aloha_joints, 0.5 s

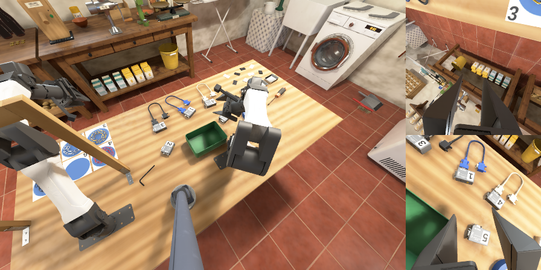R joints -46 -40 144 54 51 88, 278 -323 139, 65 22 -73, 66 -64 40, 66. L joints -2 49 38 57 59 3, 617 235 144, 52 -49 -70, 21 87 -45, 38. Camera -100 -34 630, 46 -26 -85, -49 -87 0
[-0.043, 0.859, 0.671, 0.992, 1.035, 0.060, 0.51, -0.799, -0.696, 2.513, 0.941, 0.899, 1.531, 0.88]

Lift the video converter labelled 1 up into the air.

[-0.053, 0.813, 0.951, 0.655, 0.751, 0.156, 0.51, -0.378, -0.581, 2.412, 0.849, 1.279, 1.607, 0.89]
